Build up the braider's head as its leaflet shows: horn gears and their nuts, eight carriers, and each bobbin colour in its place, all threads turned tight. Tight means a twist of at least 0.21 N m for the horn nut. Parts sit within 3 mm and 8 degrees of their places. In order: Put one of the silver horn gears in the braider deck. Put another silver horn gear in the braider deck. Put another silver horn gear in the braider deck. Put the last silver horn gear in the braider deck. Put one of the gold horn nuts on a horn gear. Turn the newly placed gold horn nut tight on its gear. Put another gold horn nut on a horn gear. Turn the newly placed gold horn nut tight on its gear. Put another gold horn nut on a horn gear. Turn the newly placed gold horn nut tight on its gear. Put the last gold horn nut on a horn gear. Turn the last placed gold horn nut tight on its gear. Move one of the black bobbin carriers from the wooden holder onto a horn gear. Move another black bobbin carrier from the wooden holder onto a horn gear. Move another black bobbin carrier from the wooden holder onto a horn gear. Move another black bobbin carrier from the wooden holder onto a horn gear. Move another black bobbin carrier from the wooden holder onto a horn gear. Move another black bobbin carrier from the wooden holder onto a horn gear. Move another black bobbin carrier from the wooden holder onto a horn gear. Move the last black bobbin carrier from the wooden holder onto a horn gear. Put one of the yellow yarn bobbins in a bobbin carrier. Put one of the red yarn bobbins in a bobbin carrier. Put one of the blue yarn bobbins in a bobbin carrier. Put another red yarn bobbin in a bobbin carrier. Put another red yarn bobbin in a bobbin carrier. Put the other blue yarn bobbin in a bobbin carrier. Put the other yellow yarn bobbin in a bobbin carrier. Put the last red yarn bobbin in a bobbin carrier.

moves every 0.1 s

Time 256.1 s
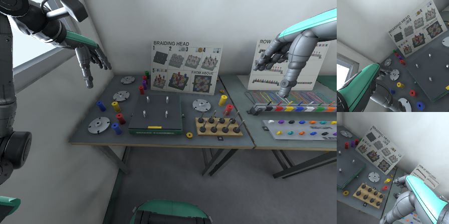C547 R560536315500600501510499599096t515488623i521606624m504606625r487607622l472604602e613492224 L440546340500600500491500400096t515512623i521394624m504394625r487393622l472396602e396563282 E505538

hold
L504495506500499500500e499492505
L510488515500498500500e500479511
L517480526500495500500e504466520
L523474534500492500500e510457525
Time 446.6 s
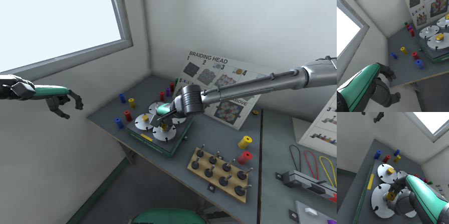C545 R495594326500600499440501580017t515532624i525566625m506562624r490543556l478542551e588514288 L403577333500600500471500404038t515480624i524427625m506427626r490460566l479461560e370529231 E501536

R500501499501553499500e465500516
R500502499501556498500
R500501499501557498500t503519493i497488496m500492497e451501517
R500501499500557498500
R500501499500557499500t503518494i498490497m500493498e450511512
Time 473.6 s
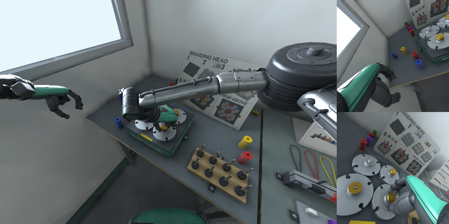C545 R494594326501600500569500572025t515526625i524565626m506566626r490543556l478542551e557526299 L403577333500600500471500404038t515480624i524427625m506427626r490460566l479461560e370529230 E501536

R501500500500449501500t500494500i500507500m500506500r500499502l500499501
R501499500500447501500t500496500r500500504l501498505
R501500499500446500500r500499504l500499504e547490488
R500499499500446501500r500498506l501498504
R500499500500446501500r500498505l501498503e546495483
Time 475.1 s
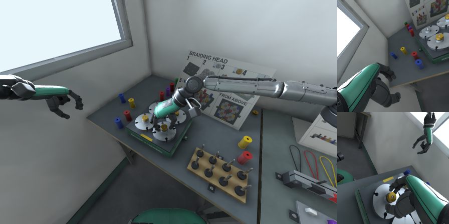C545 R495595326500600500401500489035t515522625i524571626m506572626r490541566l479539559e591534289 L403577333500600500471500404038t515480624i524427625m506427626r490460566l479461560e369529230 E501536

R499499500500448500500
R499500500500446500500
R499500500500450500500e456506516
R499500500500468500500
hold
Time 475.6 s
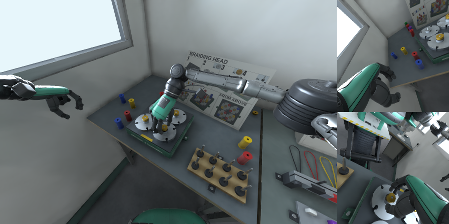C545 R494595326500600500433500425035t515522625i524571626m506572626r490541566l479539559e574540297 L403577334500600500471500404038t515480624i524427625m506427626r490460566l479461560e370529230 E501536

R501500500
hold
hold
hold
hold
R500500501
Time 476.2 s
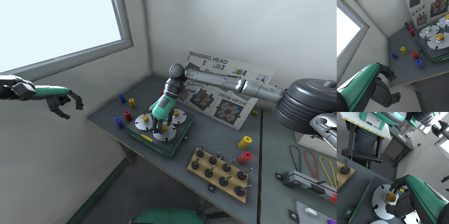C545 R494595326500600500433500425035t515522625i524571626m506572626r490541566l479539559e574540297 L403577334500600500471500404038t515480624i524427625m506427626r490460566l479461560e370529230 E501536

hold
hold
hold
Rt500504500i499496500m500496500
Rt500510500i499490500m500491500
Rt500504499i499498499m500498499
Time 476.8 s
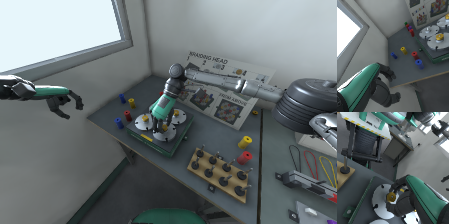C545 R494595326500600500433500425024t515527625i523566626m506566626r490541566l479539559e573540297 L403577334500600500471500404038t515480624i524427625m506427626r490460566l479461560e370529231 E501536

Rt501514497i499493498m500494498r500500498l500501499
Rt500500499i500498500m500495500r500499500l500500501
Rt500498500i501502500m500496500
Rt501507498i500498499m500498499l501500500
Rt502520494i499493497m500494496r500501498l501501498
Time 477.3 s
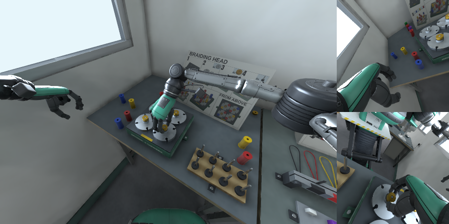C545 R494595326500600500433500425022t515528624i524566625m506565625r490540566l479539559e573540297 L403577334500600500471500404038t515480624i524427625m506427626r490460566l479461560e370529231 E501536

R500500500500504500500t502522494i499491498r500500497
R500499499500520500500t502516495i499494498r500500497l501500497
R500499498500538500500t503518495i499492498m499492497r500500497l500500498e535495489
R500499498500548500500t503519494m499492497r500500497l500500498
R500499498500549500500t503521493i499491498m499491497r500500497l500500498
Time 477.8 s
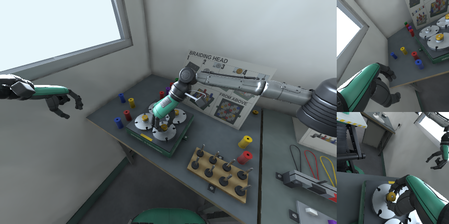C545 R494595326501600500408501460019t514530624i524565625m506564624r490540561l479540556e584538293 L403577333500600500471500404038t515480624i524427625m506427626r490460566l479461560e369529230 E501536

R499499499500549500500t504523491i498489497m500490496r500500497l500501498e529481485
R499500499501548500500t504526490i498488496m500489495l500501498
R499500499501545500500r500501497l500501498
R499499499500542501500l500501498
R499499499500532501500m500490496l500501498
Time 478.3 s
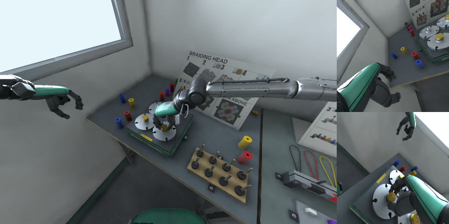C545 R494595326500600499410501543019t514531624i524564625m506564624r490541557l478541552e593528288 L403577333500600500471500404038t515480624i524427625m506427626r490460566l479461560e370529230 E501536

hold
Rt505526490r499501499
hold
hold
R498500499500518499500r500502499e499515502
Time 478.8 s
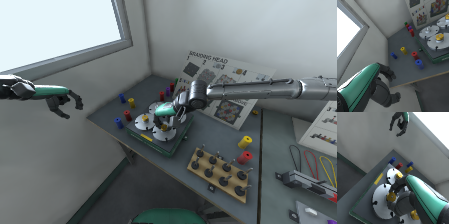C545 R494595326500600500414500551019t514531624i524564625m506564624r490541556l478542551e594526287 L403577333500600500471500404038t515480624i524427625m506427626r490460566l479461560e369529230 E501536

R497500498500536499500e495525505
R497499499501548499500
R497499500501553499500
R497499501501557499500t508526489m499489495
R497499501501559499500e453506521
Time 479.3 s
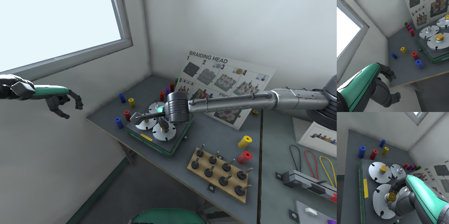C545 R494595326500600499483501599019t511530623i524564624m506565624r490543556l478542551e585534293 L403577333500600500471500404038t515480624i524427625m506427626r490460566l479461560e369529230 E501536

R497499502501547499500
R498499502501526499500
Rt506522492i499494498
R502499501t507525490i499493498m499485494
hold
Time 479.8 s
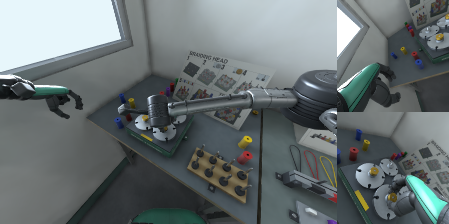C545 R493595326500600500515500599018t514531623i524561624m506566624r490543556l478542551e575536297 L403577333500600500471500404038t515480624i524427625m506427626r490460566l479461560e370529230 E501536

R501499501500504499500
R502499502500523499500t508525490
R502499502500540499500e465502508
R501499502500534499500
hold
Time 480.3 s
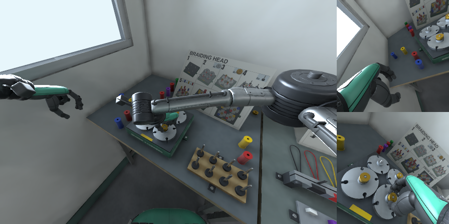C545 R493594326500600500552500586017t511531623i524561624m505566625r490543556l478542551e566537299 L403577333500600500471500404038t515480624i524427625m506427626r490460566l479461560e370529230 E501536

R502499501
Rt512526490
hold
R502500501500513499500e489490501
R502500502500535499500e470477503
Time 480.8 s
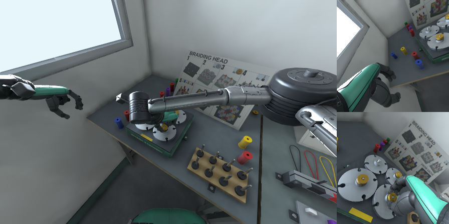C545 R493595326500600500561500579017t513531623i525561624m505566624r490543556l478542551e563536299 L403577334500600500471500404038t515480624i524427625m506427626r490460566l479461560e370529231 E501536

R502500501500540499500e466475502
R501499501500525499500
Rt512526490i497492497
R503500499t506525490i497491497m500481493
Rt500522491m501481492
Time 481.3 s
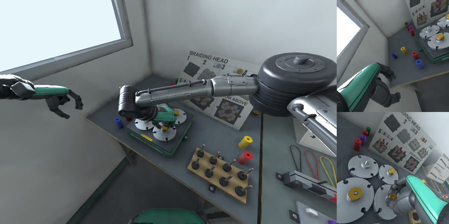C545 R493595326500600500582500558013t522535623i524559624m505566625r490543556l478542551e554530299 L403577333500600500471500404038t515480624i524427625m506427626r490460566l479461560e370529230 E501536

Rt500517494i498494498m501486495
Rt500506498i500498499m500496498e500496500
R502500498500499500500t500500499i500501500m499501500e500491499
R502500498500497500500t500500499i500502500m499502500e501489499
R502499498499493500500t500499500i500503500m500502500e503490499
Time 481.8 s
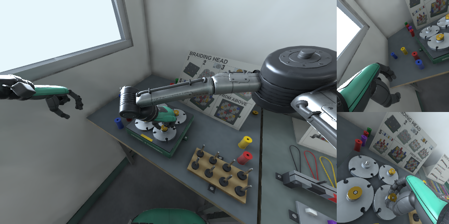C545 R493595327500600501580499560017t522532623i524561624m505567625r490543556l478542551e554527299 L403577333500600500471500404038t515480624i524427625m506427626r490460566l479461560e370529230 E501536

R502500498499478500500t500499500i500503500m500503500
R503500498499461500500t498494500i500506500m500505500r500499501l500499501
R503500498500451500500t495491501i499508501m501505500r500499502l500500503
R502499498500449500500t493490501m501502500r500498506l501498505
R501499499500449500500t493493501i500504501m501499500r500499504l500499503
